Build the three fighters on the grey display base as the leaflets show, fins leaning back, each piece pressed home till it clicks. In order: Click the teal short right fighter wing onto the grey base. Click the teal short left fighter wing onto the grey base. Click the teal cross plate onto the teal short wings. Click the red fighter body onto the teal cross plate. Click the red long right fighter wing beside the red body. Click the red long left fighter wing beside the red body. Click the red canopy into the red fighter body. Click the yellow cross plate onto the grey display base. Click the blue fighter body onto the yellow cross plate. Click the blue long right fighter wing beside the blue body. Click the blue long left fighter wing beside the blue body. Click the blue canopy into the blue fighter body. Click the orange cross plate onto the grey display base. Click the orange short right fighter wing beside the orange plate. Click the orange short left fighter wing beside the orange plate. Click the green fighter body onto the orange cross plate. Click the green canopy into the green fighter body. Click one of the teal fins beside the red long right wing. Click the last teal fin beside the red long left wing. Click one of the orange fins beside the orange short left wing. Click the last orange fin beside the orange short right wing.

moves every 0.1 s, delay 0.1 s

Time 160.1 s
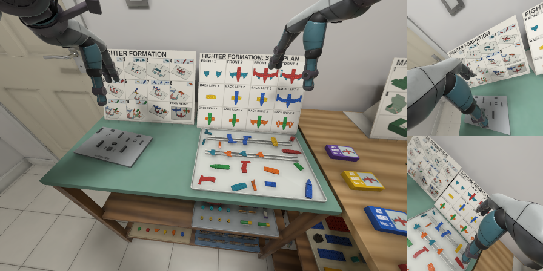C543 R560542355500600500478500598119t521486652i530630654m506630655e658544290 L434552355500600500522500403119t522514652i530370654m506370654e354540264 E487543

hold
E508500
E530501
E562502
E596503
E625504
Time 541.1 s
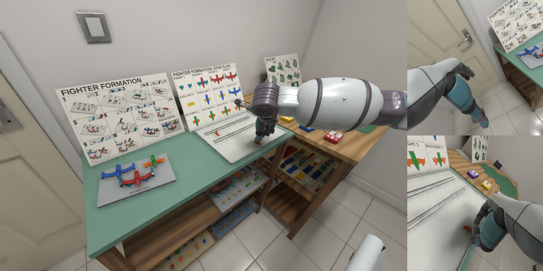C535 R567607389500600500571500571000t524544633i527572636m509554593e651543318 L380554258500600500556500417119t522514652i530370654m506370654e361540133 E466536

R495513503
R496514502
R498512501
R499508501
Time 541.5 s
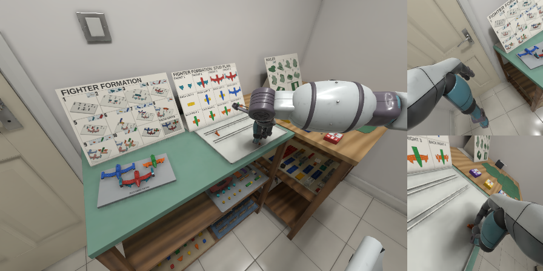C535 R566611390500600500570500571000t524544633i527572636m509554593e649543320 L380554258500600500556500417119t522514652i530370654m506370654e361540133 E466536

R500505500
R500504500
hold
hold
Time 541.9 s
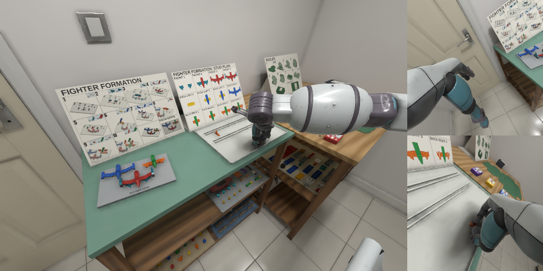C535 R565614390500600500570500571000t524544633i527572636m509554593e649543321 L380554258500600500556501417119t522514652i530370654m506370654e361540133 E466536

Rt500502500i500498500
Rt500505500i500495500
hold
Rt500504500i501495500
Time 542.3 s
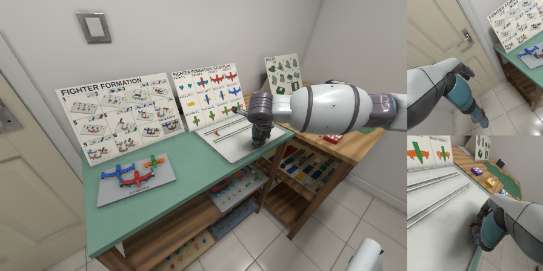C535 R565614390500600500570500571000t524547633i527570636m509554593e649543321 L380554258500600500556500417119t522514652i530370654m506370654e361540133 E466536

Rt500500499i500498499
Rt501502498i501496497m500500497
Rt501504497m500499496
hold
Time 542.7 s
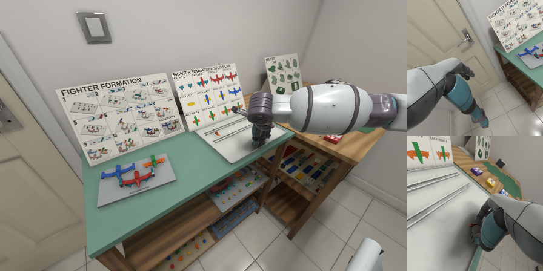C535 R565614390500600500570500571000t524546633i527569636m509554591e649543321 L380554258500600500556500417119t522514652i530370654m506370654e361540133 E466536

Ri501495498m500500496
Rm500500496
Rm500500496
R500499500m500500496
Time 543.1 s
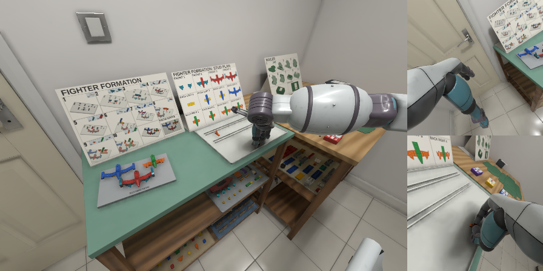C535 R565614390500600500570500571000t524546633i528569636m509554586e649543321 L380554258500600500556500417119t522514652i530370654m506370654e361540133 E466536

R500492500
R498484499m500500496
R492476498
R484472495500501500500m500501497
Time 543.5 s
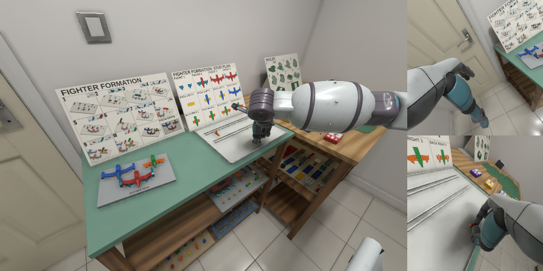C535 R565610390500600500570500571000t524546633i528569636m509554582e649543320 L380554258500600500556500417119t522514652i530370654m506370654e361540133 E466536

R472472492500503500500
R461476489500504499500
R452484487499505499500m500501498e461478536
R448490485499506500500e454477538
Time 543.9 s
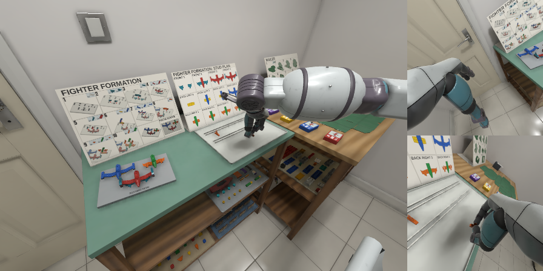C535 R552599386500600501573500568000t524546633i528569636m509555580e642538328 L380554258500600500556500417119t522514652i530370654m506370654e361540133 E466536

R447494484499507500500e451478537
R446497484499507500500e447483536
R446499485499508500500e446483533
R446501485499508500500e444484530
